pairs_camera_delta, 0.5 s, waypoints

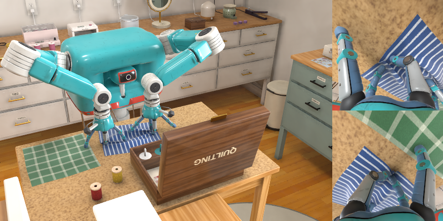R -236 126 1347, 1 86 51, -25 -49 83, 0, tips 0 -2 121, 76 0 122, 0 12 121, -75 0 122. L -56 83 1421, -1 86 50, 24 49 -84, 18, tips 0 16 123, 93 0 111, 0 -16 122, -95 0 109. Base. Camera 794, 0 -87 -50

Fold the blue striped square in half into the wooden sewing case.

R: position x=+0 y=+1 z=+0 grip=-1 thumb thumb_x=+0 thumb_y=+9 thumb_z=-6 index index_x=+1 index_y=+0 index_z=+0 middle middle_x=+0 middle_y=-14 middle_z=-8 ring ring_x=+0 ring_y=+0 ring_z=+0 | L: position x=+0 y=+1 z=+2 rotation rx=+0.4 ry=+0.0 rz=+0.1 grip=-18 thumb thumb_x=+0 thumb_y=-12 thumb_z=-6 index index_x=-9 index_y=+0 index_z=+6 middle middle_x=+0 middle_y=+16 middle_z=-7 ring ring_x=+11 ring_y=+0 ring_z=+8 | base forward=+0 left=+0 turn_left=+0.0
